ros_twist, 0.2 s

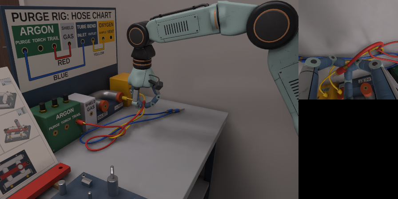R 521 -23 96, 5 -7 -100, 82 57 0, 4, tips 0 -16 133, 2 3 130, -9 5 129. Base. Camera 142 628 419, 44 -82 -36, -88 -48 2

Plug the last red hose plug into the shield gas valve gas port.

twist: {linear: {x: 0.029, y: 0.070, z: -0.007}, angular: {x: -0.10, y: -0.05, z: 1.22}}
gripper: {position: 0.013}
thumb: {thumb_x: 0.000, thumb_y: 0.000, thumb_z: 0.000}
index: {index_x: 0.000, index_y: 0.000, index_z: 0.000}
middle: {middle_x: 0.000, middle_y: 0.000, middle_z: 0.000}
cmd_vel: {linear: {x: 0.000, y: 0.000}, angular: {z: 0.00}}
